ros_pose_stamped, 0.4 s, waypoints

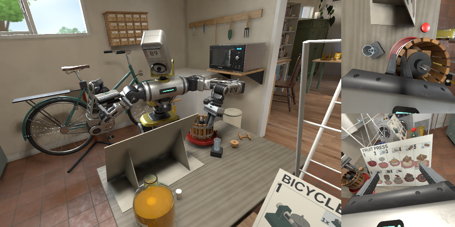R 305 -337 294, 85 34 -41, 35 -93 -3, 110. L 393 100 129, -1 -37 -93, -100 2 0, 12. Base. Camera 1083 -423 570, -84 37 -39, 43 90 -6
right_pose: {position: {x: 0.3046, y: -0.3368, z: 0.2944}, orientation: {x: -0.827, y: -0.142, z: -0.532, w: 0.111}}
right_gripper: {position: 0.1100}
left_pose: {position: {x: 0.3928, y: 0.0996, z: 0.1290}, orientation: {x: 0.686, y: -0.702, z: 0.132, w: 0.137}}
left_gripper: {position: 0.0120}
base: {forward: 0.0000, left: 0.0000, turn_left: 0.000}

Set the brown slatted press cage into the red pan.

right_pose: {position: {x: 0.3045, y: -0.3369, z: 0.2944}, orientation: {x: -0.827, y: -0.142, z: -0.532, w: 0.111}}
left_pose: {position: {x: 0.3931, y: 0.0994, z: 0.1096}, orientation: {x: 0.686, y: -0.701, z: 0.134, w: 0.138}}
left_gripper: {position: 0.0009}
